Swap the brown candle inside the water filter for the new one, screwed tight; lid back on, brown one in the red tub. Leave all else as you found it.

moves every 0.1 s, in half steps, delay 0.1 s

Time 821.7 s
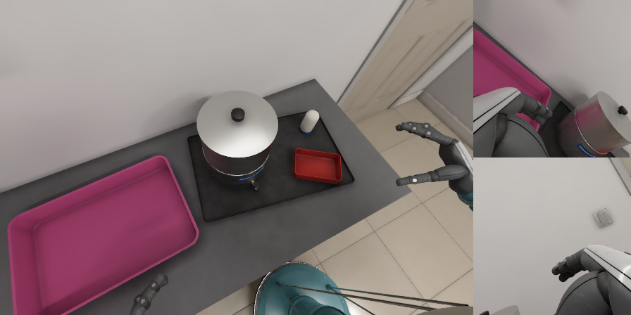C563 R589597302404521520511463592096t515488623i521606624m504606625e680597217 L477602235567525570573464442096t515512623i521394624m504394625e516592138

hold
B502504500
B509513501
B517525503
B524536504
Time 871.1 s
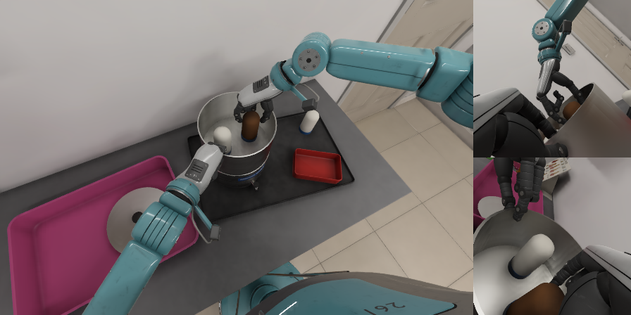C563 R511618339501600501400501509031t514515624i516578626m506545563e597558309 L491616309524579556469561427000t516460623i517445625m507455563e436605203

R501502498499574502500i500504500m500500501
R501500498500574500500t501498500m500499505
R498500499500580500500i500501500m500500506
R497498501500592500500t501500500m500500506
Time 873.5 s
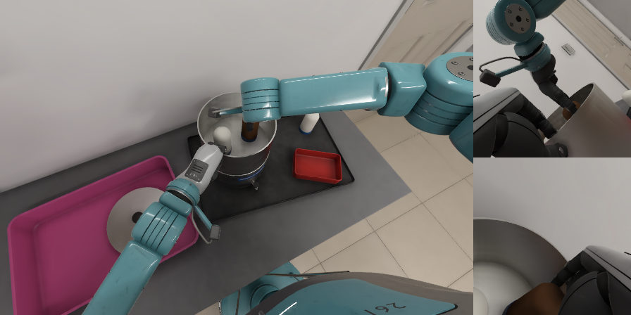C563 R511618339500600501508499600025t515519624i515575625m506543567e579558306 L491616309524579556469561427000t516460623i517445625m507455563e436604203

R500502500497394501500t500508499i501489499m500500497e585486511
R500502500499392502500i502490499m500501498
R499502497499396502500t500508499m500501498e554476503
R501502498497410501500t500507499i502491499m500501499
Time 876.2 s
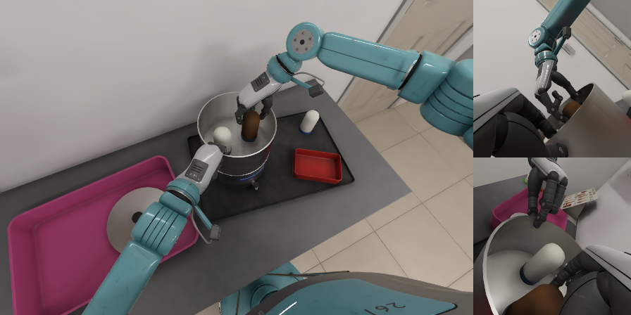C563 R511618339500600500404500472029t514516624i515576626m506545565e590561308 L491616309524579556469561427000t517460623i517445625m507455563e436604203

R502504501501556498500t500498500i500502500
R502502501501568498500t500497500i500503500 Lt501486495i503519492
R500500500500572500500t501496500i501504500
R498500499499574502500i501504500
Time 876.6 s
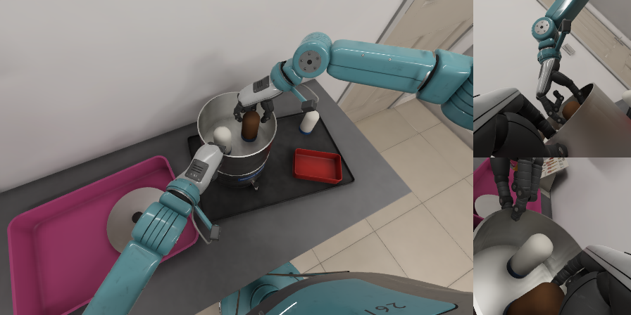C563 R511618339501600501401501512033t514514624i515579626m506545564e598559308 L491616309524579556469561427000t516460623i516445625m507455563e436604203

R499500497499576502500t500499500i500502500m500499505
R500500500499578502500t501500500m500499507
R499498502499584502500t500501500m500499507
R497500501500596500500m500500506
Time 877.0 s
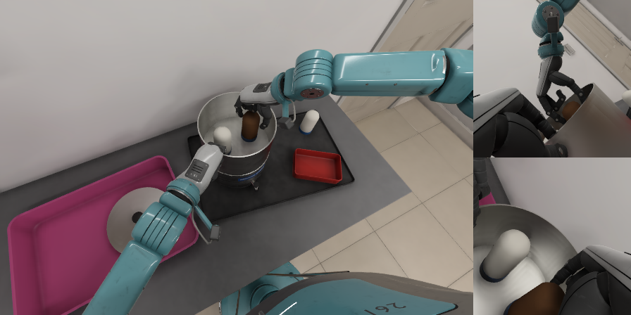C563 R512618339501600500422501562035t515512624i515582625m506543569e601555309 L491616309524579556469561427000t516460623i516445625m507455563e436604203

R497498501500606500500
R497498501502610501500
R499500502502610501500m500500501
R500500500501608498500e403514481
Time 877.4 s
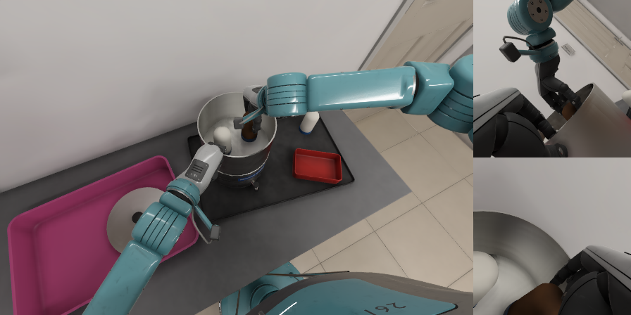C563 R511618339499600500485500599035t515513624i515582625m506543574e590559308 L491616309524579556469561427000t516460623i516445625m507455563e436604203

R500500500499608497500
R500500500499608497500
R501502498498600499500t500505500i500495500e401498463
R502502496500584500500e415484465
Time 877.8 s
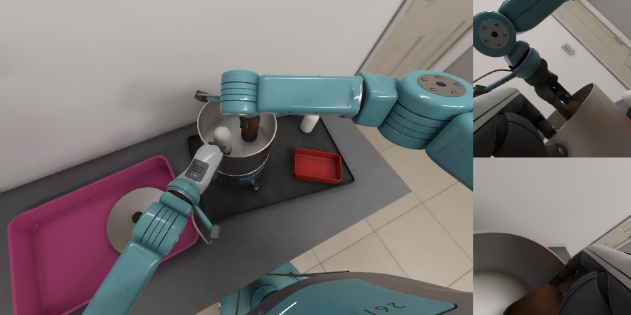C563 R511618339500600500558501581034t515513624i515581625m506543574e570562303 L491616309524579556469561427000t516460623i516445625m507455563e436604203

R500500500501556498500i500495500
R500500500t500502500i500497500
R500500500500504500500t501514498i501486498m500500498
R500500500t503525495i503475494m500500497
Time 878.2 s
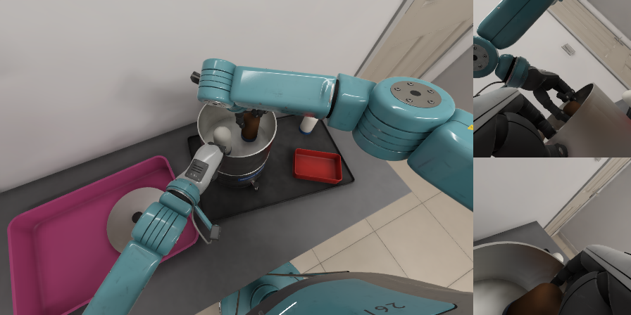C563 R511618339500600500582500558028t515517624i515577626m506543574e557560297 L491616309524579556469561427000t516460623i516445625m507455563e436604203

R500500500500484500500t503526494i503474493m500500497
R500500500500460500500t502523495i502476494m500500497
R500502500500432500500t501519496i502481496m500500497
R499502502500410500500t500515497i502484497m500500497e587490540
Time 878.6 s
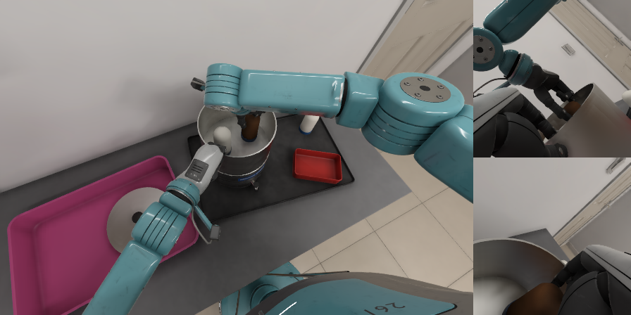C563 R511618339500600500569500572025t516519624i514575625m506543570e561561299 L491616309524579556469561427000t516460623i516445625m507455563e436604203

R500502500500398500500t500511498i503488498m500500497
R500502500498394499500t500509499i502490499m500500497
R500502500498392499500t500508499i501492499m500500497
R498502499499392502500m500500497
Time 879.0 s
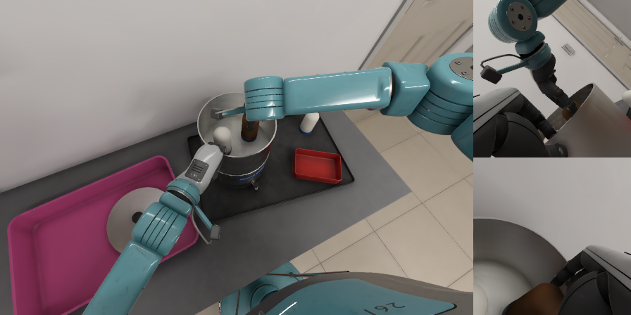C563 R511618339501600500502500600026t515518624i515576626m506544566e580558307 L491616309524579556469561427000t516460623i516445625m507455563e436605203

R501502498499392502500t500508499m500501498
R501502498498392499500e569484503
R500502500498400499500
R499502502499414502500
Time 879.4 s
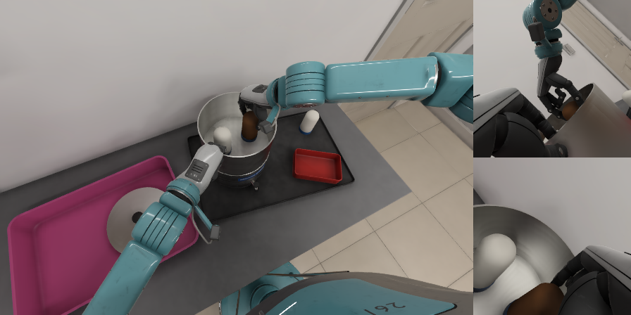C563 R511618339501600500431501573027t515518624i515576625m506544564e598556309 L491616309524579556469561427000t516460623i516445625m507455563e436605203

R500502500499424502500
R500500500500426500500
R499500502500426500500
R499500502500424500500
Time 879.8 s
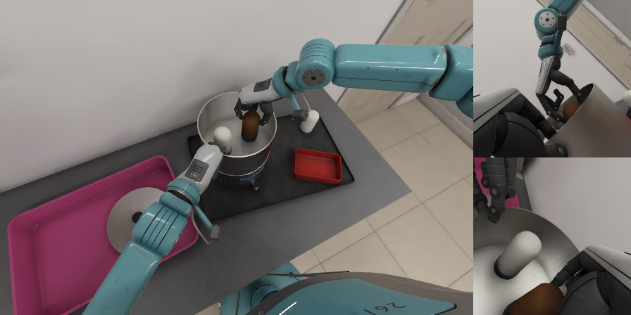C563 R511618339500600500403500525027t515518624i515576625m506544564e601555309 L491616309524579556469561427000t516460623i516445625m507455563e436605203

R498500499500426500500
R498500499500432500500
R499500497500452500500
hold
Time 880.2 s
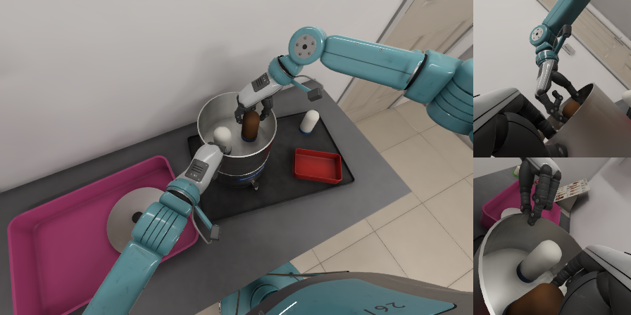C563 R511618339500600500403500476027t515518624i515576625m506544564e593561308 L491616309524579556469561427000t516460623i516445625m507455563e436605203

R500500500500494500500
hold
hold
R500496500
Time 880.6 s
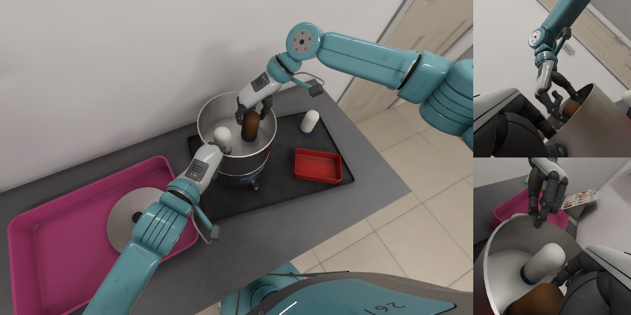C563 R511618339500600500404500471027t515518624i515576625m506544564e590561308 L491616309524579556469561427000t516460623i517445625m507455563e436605203

R500494500
R500494500
hold
hold
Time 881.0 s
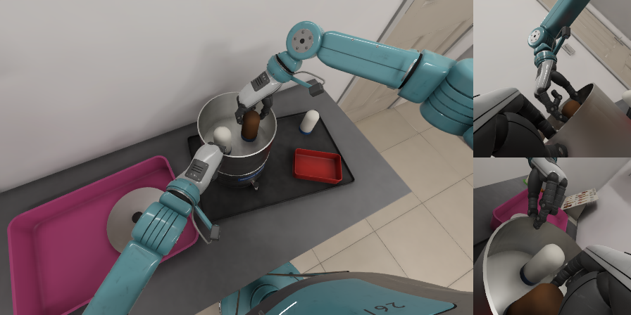C563 R511617339500600500404500471027t515518624i515576625m506544564e590561308 L491616309524579556469561427000t516460623i517445625m507455563e436605203

hold
R499482502
R500462500500502500500
R500436500e509458509
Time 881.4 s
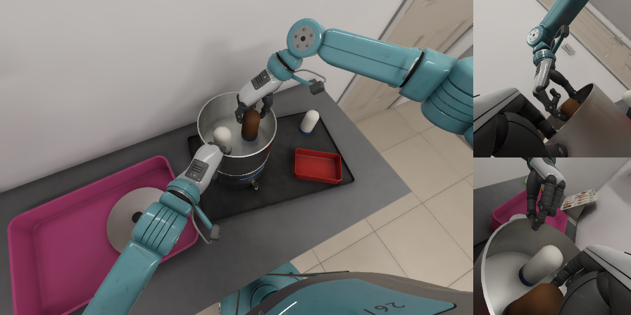C563 R511615339500600500404500471027t515518624i515576625m506544564e590560308 L491616309524579556469561427000t516461623i517445625m507455563e436605203

R500414500
R502400501
R508400497500502500500
R534414494
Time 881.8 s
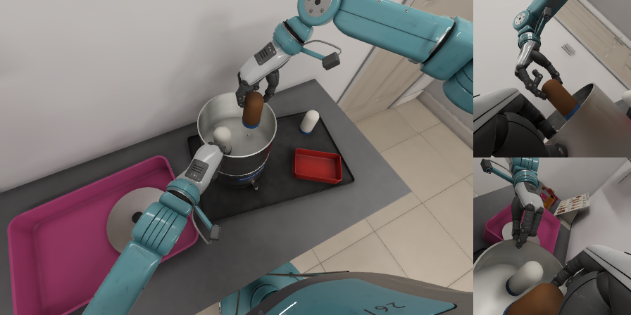C563 R512597339500600500404500472027t515518624i515576625m506544564e592551309 L491616309524579556469561427000t516460623i517445625m507455563e436604203

R563436487
R587466483e588484495
R599490482498502499500e599494486
R600514480e600508478
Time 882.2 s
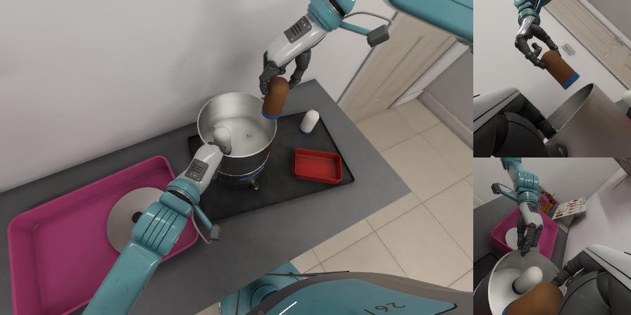C563 R526586336500600501404500473027t515518624i515576625m506544564e605545309 L491616309524579556469561427000t516461624i517445625m507455563e436604203

R595532480e595520471
R585550482e580524471
R577564485500502500500e572526468
R566576487e558530470
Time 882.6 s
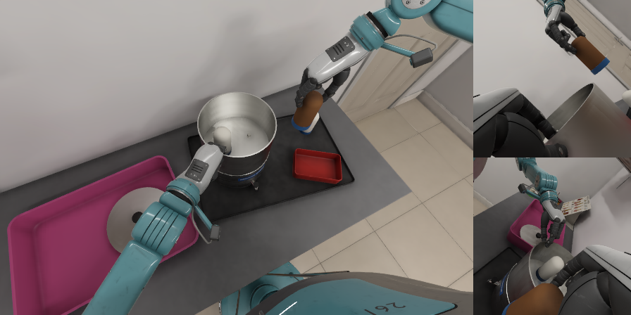C563 R545593333500600500404500474027t515518624i515576625m506544564e625548304 L491616309524579556469561427000t516460624i517445625m507455563e436604203

R559582488e546530473
R553588490498500499500e539532472
R553588490e534530474
R553588490e530530474
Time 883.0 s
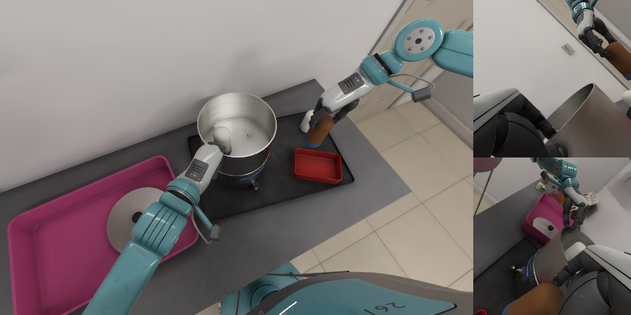C563 R558611330500600500403500475027t515518624i515576625m506544564e636555298 L491616309524579556469561427000t516461624i517445625m507455563e436604203

R553586490500502500500e527526475
R551584491
R548578491
R536560493
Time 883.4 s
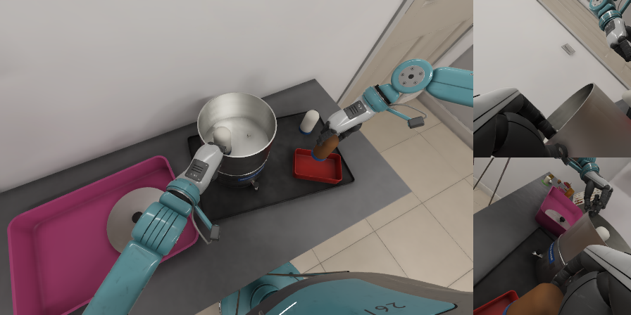C563 R569630328500600500403500475027t515518624i515576625m506544564e642561293 L491616309524579556469561427000t516460624i517445625m507455563e436604203

R525540494
R512518499
R504504500501502498500
hold
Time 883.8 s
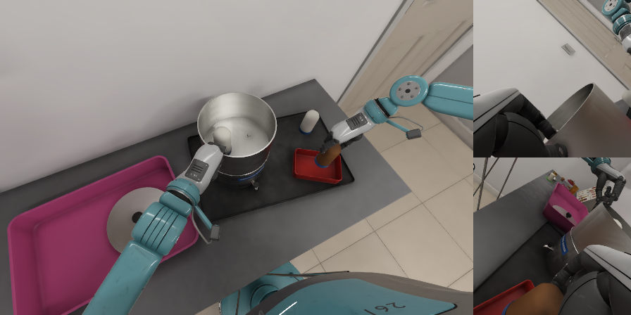C563 R573637327500600500403500476027t515518624i515576625m506544564e643564290 L491616309524579556469561427000t516461624i517445625m507455563e436604203

hold
Rt499509499i501491499m500501499
R499506502
R500516500
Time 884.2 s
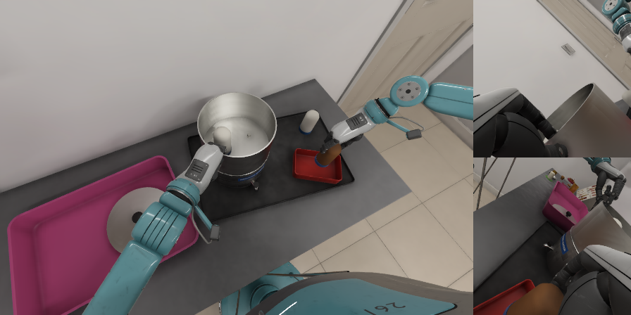C563 R573637327500600500403500476027t514518624i515576626m506545563e644564290 L491616309524579556469561427000t516461624i517445625m507455563e436604203

R498532499
R498550499t501508499
R500554500t501507499i501492499m500499501
R500546500
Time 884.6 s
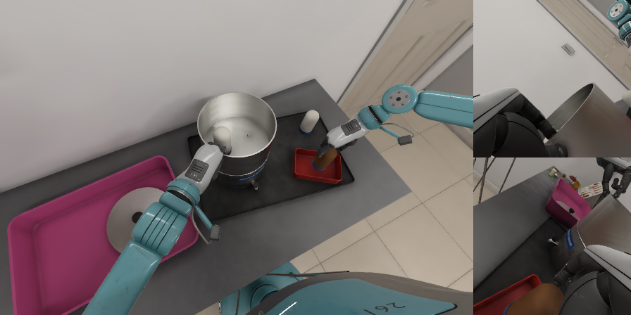C563 R573645327501600500403500476027t514518624i515576626m506545563e642567290 L491616309524579556469561427000t516460624i517445625m507455563e436604203

R500534500i501493499m500499502e490512502
R500526500e489510506
R500518500t500503500i500496500m500500501e495506502
Rt500499500i499500500m500500499e497504501
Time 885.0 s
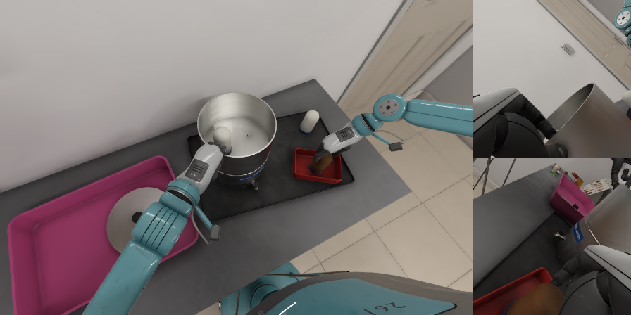C563 R573652327500600500403500476027t514518624i516576626m506544565e639571291 L491616309524579556469561427000t516461624i517445625m507455563e436604203

R500502500i500501500
Rt500499500i500502500
Rt500498500i500502500
Rt500497500i500503500
Rt500495500i500505500m500500504
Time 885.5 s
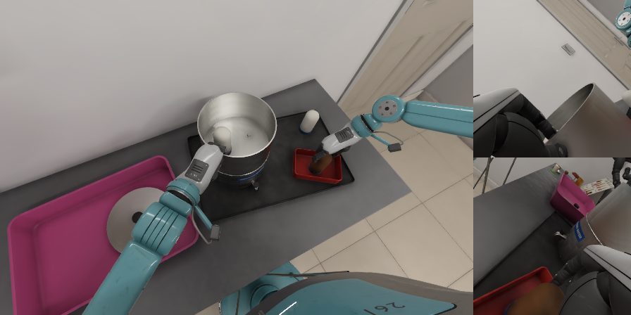C563 R573653327500600500403500476030t514516625i515578626m506544564e639571291 L491616309524579556469561427000t516460624i517445625m507455563e436605203

Rt501496500m500500506
Rm500499507
Rm500500506
Rm500500504
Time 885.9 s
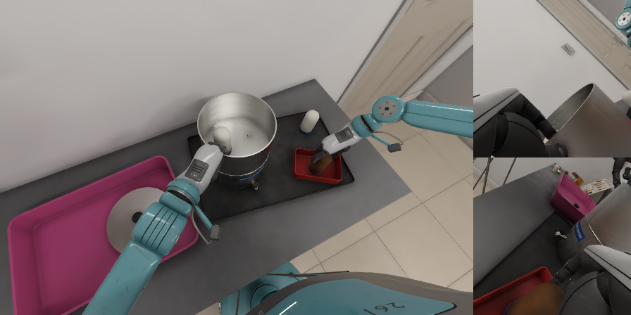C563 R573653327500600500403500476037t515511625i515583626m506544569e639571291 L491616309524579556469561427000t516460624i517445625m507455563e436605203

Rm500500503
hold
hold
R500486500500506500500t500496500i500504500
R500470500500512500500
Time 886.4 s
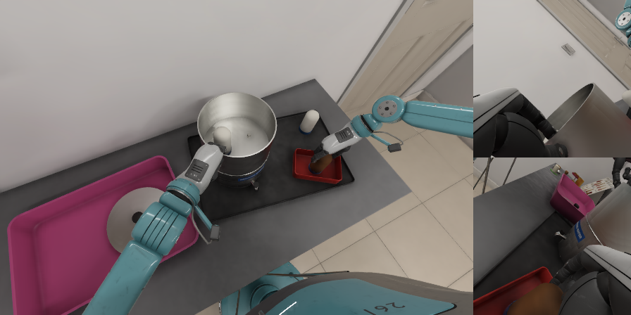C563 R573653327500600500403500476037t515511625i515583626m506543574e639571291 L491616309524579556469561427000t516460624i517445625m507455563e436605203

R500450500500522500500t500496500
R500436504499532502500
R499438517499536502500
R497452534500538500500
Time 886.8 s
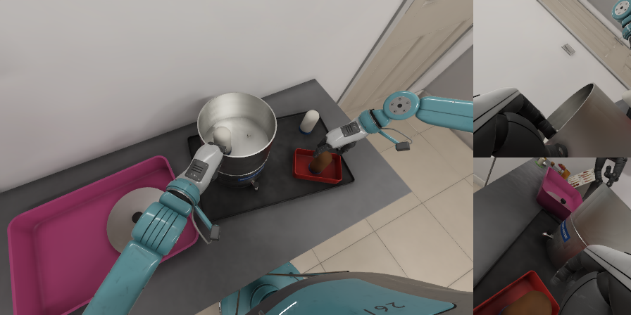C563 R573643327500600500400500492043t515507625i515587626m506543574e644566289 L491616309524579556469561427000t516460624i517445625m507455563e436605203

R498474556500538500500e496482509
R497492573500538500500
R495502582500538500500
R496504584500538500500
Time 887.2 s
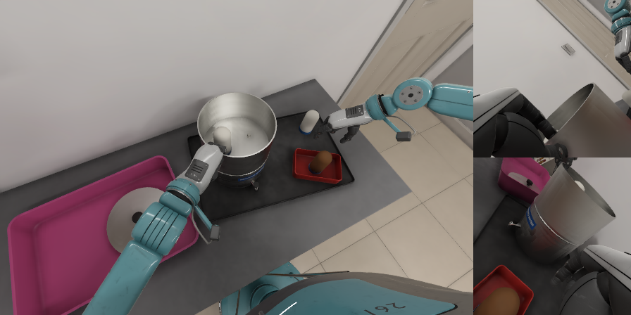C563 R573637338500600500402500519043t515507625i515587626m506543574e644562290 L491616309524579556469561427000t516461624i517445625m507455563e436604203

R496502584502538501500
R496502584503538499500
R496504580501538498500
R496504575500536500500
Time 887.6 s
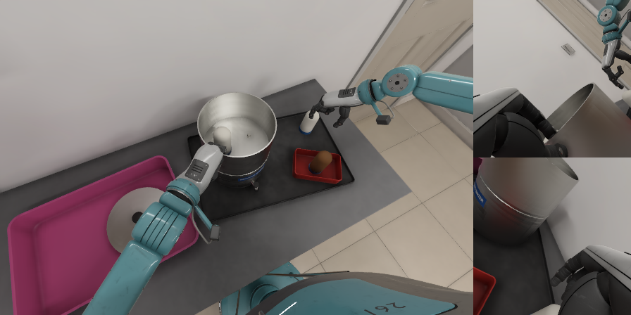C563 R572637356500600500411500545043t515507625i515587626m506543574e636564295 L491616309524579556469561427000t516460624i517445625m507455563e436604203

R496502560502528501500e464498521
R498502541503518499500
R501500521
R499500506500502500500
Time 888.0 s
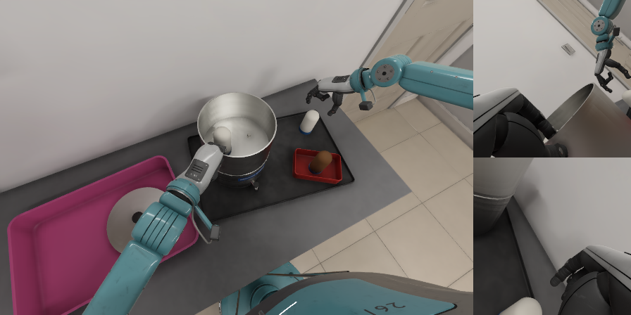C563 R571638369500600500422500563043t515507625i515587626m506543574e628564300 L491616309524579556469561427000t516460624i517445625m507455563e436604203

hold
R500502500
hold
hold
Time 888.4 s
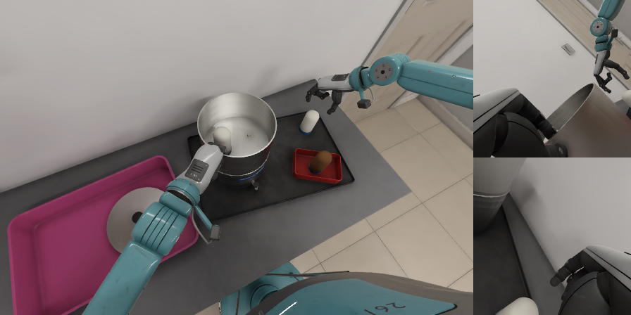C563 R571638369500600500423500563043t515507625i515587626m506543574e628564300 L491616309524579556469561427000t516460624i517445625m507455563e436604203

hold
R500510500
R498524499
R498538499
R497544501
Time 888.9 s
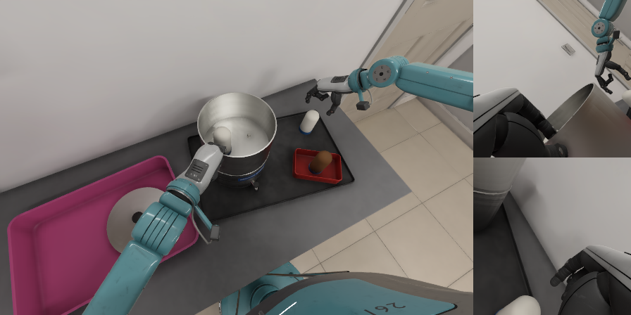C563 R571640369500600500423500563043t515507625i515587626m506543574e627566300 L491616309524579556469561427000t516460624i517445625m507455563e436604203

R497546501
R497544501t500502500i500499500
R500538500t500508500i500493500
R501530498t500511500i500490500
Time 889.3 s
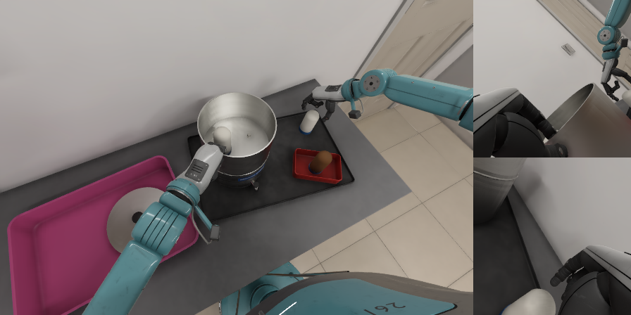C563 R571650369500600500423500563043t515507625i515587626m506543574e623572300 L491616309524579556469561427000t516460624i517445625m507455563e436604203

R502516501t500510500i500490500
Rt500503499i500496499
Rt501514497i502485497m500500498
Rt502527493i503474493m500500497
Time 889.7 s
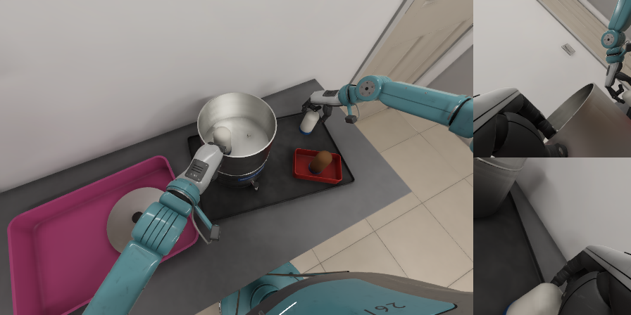C563 R571654369500600500423500563028t515517624i515577625m506543574e621574299 L491616309524579556469561427000t516460624i517445625m507455563e436604203

Rt503533490i504468490m500500497
Rt502530492i503471492m500500497
Rm500500497
R500490500500498500500t502524494i503476494m500500497
R500476500500494500500t502520496i503480496m500500497
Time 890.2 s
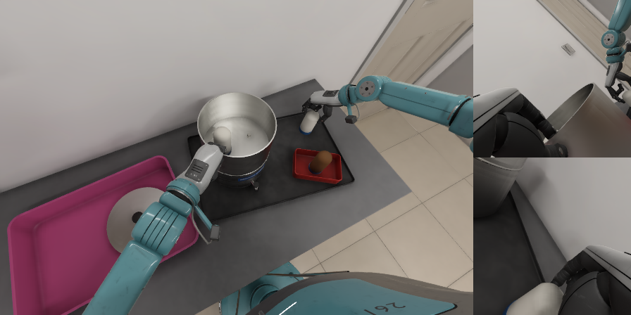C563 R571654369500600500423500563025t515519624i515575625m506543570e621574299 L491616309524579556469561427000t516460624i517445625m507455563e436604203

R496450500500488500500t502516497i502484497m500500497
R492424498500480500500t501513498i500487498m500500497e521460507
R484406492500476500500t501511498i500488498m500500497e523452508
R470402484500474500500i501489498e519454507
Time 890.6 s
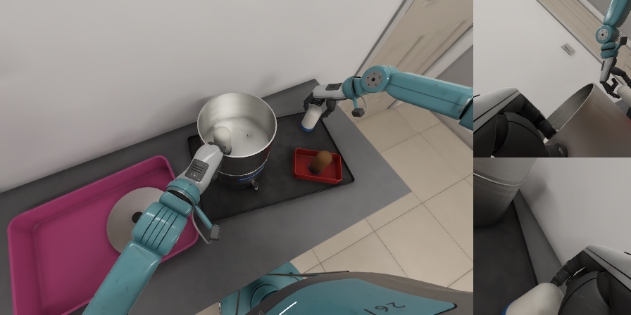C563 R570644369500600500418500557026t515518624i516575625m506544566e624570300 L491616309524579556469561427000t516460624i517445625m507455563e436604203

R457406478500472500500m500501498e506460511
R449410476500472500500e497462512
R446414475498472499500t500513498i501487498m500501499e490464513
R445414472498472499500t500514498i501486498e485466513
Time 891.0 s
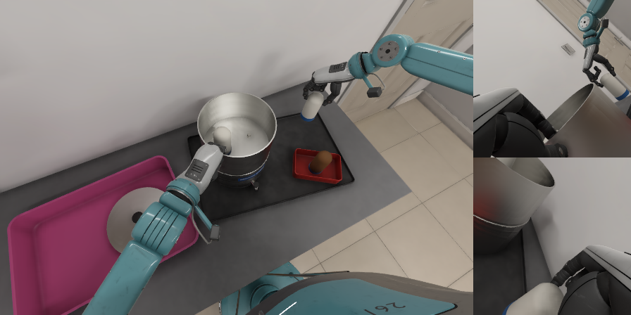C563 R562625365500600501408500539026t516518624i515575625m506544563e626560302 L491616309524579556469561427000t516461624i517445625m507455563e436604203

R445414472499472502500i501485497e483468512
R445412472499474502500e478466514
R445416472500474500500i502487498e471466515
R443416471500472500500t501513498e464466516
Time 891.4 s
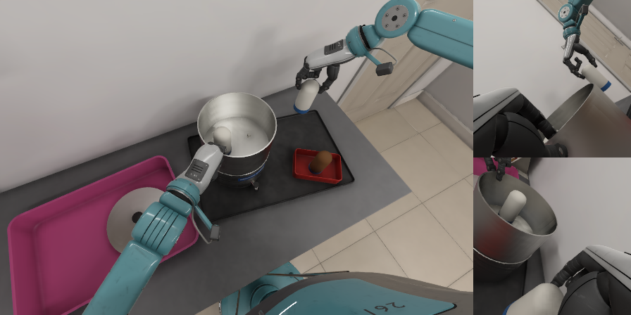C563 R551607359500600500402500520026t515518624i515575625m506545563e623553305 L491616309524579556469561427000t516460624i517445625m507455563e436605203

R437422469500472500500t501512498i501488498e454468518
R428432464498470499500e444476516
R419448460498470499500i501488498e439478513
R414462458500470500500e432482513
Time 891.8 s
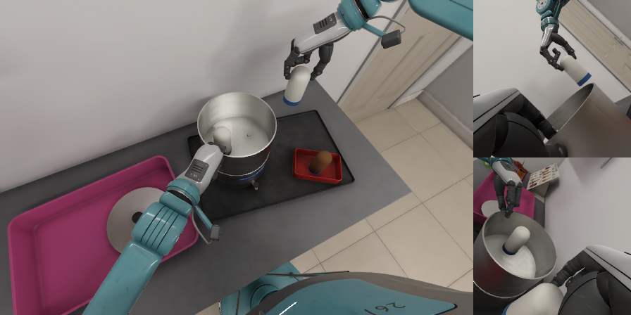C563 R538591352500600500400500499027t515518624i515575625m506545563e614547308 L491616309524579556469561427000t516461624i517445625m507455563e436604203

R412478457500472500500e427490510
R412488457499474502500i501489498e427496506
R425496463499478502500e437498502
R445500472500484500500
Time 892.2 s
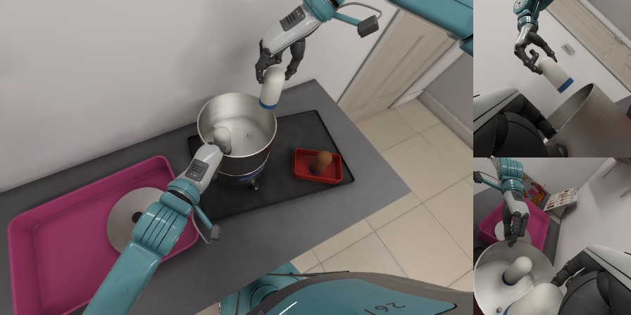C563 R519585343500600500402500478027t515518624i515575625m506545563e599545310 L491616309524579556469561427000t516461624i517445625m507455563e436604203

R470500484500492500500i501488498
R487498494
hold
hold
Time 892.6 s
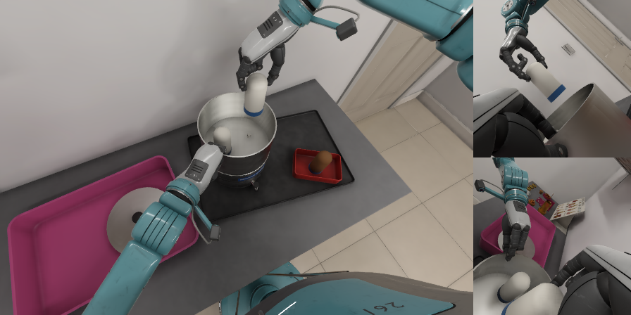C563 R511585339500600500404500471027t515518624i515575625m506545563e592545310 L491616309524579556469561427000t516461624i517445625m507455563e436605203

hold
R500516500
R500536500
R500566500
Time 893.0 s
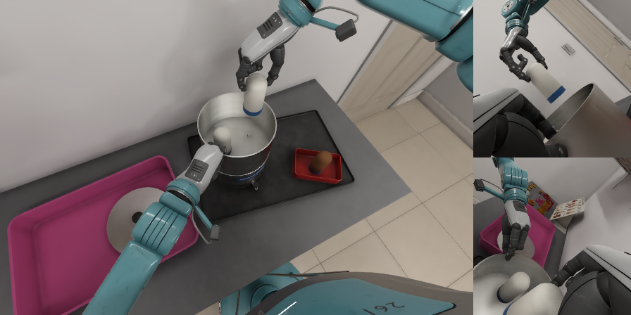C563 R511586339500600500404500471027t515518624i515575625m506545563e592545310 L491616309524579556469561427000t516460623i517445625m507455563e436605203

R500586500
R501598498e500546496
R500594500e494542495
R500576500e494536495
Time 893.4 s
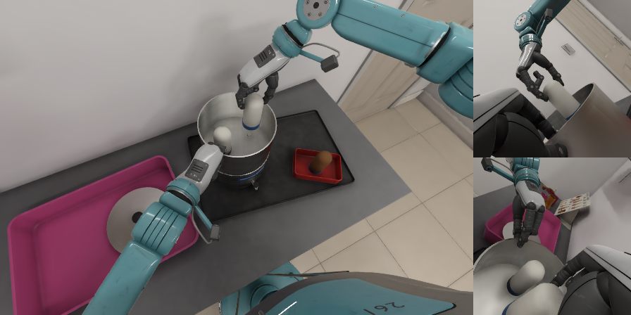C563 R511604339500600500404500471027t515518624i515575625m506545563e592554309 L491616309524579556469561427000t516461624i517445625m507455563e436605203

R500554500e494528495
R500534500e495518496
R500524500e497512496
R500512500
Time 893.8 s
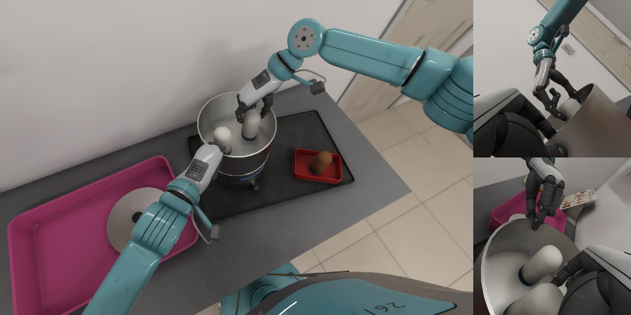C563 R511616339500600500404500471027t515518624i515575625m506545563e591560308 L491616309524579556469561427000t516461624i517445625m507455563e436604203

Lt501486495i504520491
hold
hold
R501502498500526500500
R500504500500552500500
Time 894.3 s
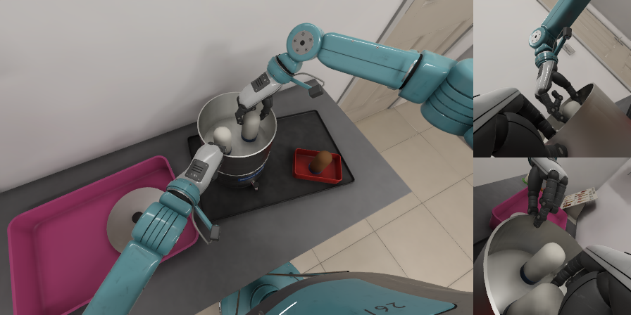C563 R511618339500600500404500471027t515518624i515575625m506545563e590561308 L491616309524579556469561427000t516461624i516446625m507455563e436604203

R500504500501568498500
R500504500501572498500t502513498e538468504
R501504498500574500500i501487498e530478503
R501504498499576502500t502514498e518502499
